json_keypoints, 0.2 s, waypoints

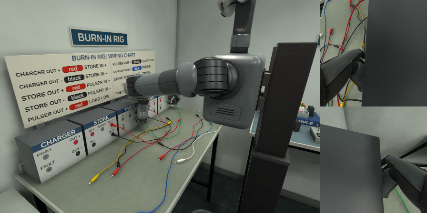R 581 -485 36, 32 24 -92, -40 -84 -36, 0, tips 15 36 107, 25 56 109, 6 45 63, -14 43 56. L 579 -71 37, 34 -37 -86, 49 -72 50, 0, tips 14 -36 107, 25 -55 109, 6 -45 64, -14 -43 56. Base. Camera -53 717 495, 49 -80 -33, -85 -52 0
{"right": {"points": [543.1, -514.2, 145.9, 585.2, -476.9, 39.5, 577.1, -493.7, 32.2], "thumb": [14.7, 35.9, 106.7], "index": [24.7, 55.6, 108.7], "middle": [5.6, 44.8, 63.1], "ring": [-13.6, 43.3, 56.1]}, "left": {"points": [538.2, -26.5, 140.5, 584.1, -77.8, 41.7, 574.3, -63.5, 31.7], "thumb": [14.0, -36.0, 106.9], "index": [24.7, -55.5, 108.8], "middle": [5.6, -45.1, 63.6], "ring": [-13.6, -42.8, 56.1]}, "base": [0.0, 0.0, 0.000]}

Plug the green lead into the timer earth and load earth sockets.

{"right": {"points": [551.0, -494.4, 148.3, 593.6, -473.9, 37.5, 585.3, -491.5, 32.9], "thumb": [21.7, 56.9, 94.7], "index": [23.7, 33.6, 91.7], "ring": [-13.4, 43.4, 56.1]}, "left": {"points": [546.1, -42.0, 144.4, 591.5, -77.4, 38.6, 581.3, -61.9, 31.0], "thumb": [22.0, -57.0, 94.9], "index": [22.7, -35.5, 93.9], "middle": [5.6, -45.1, 63.7], "ring": [-13.5, -42.9, 56.1]}, "base": [0.1, 0.0, 0.000]}
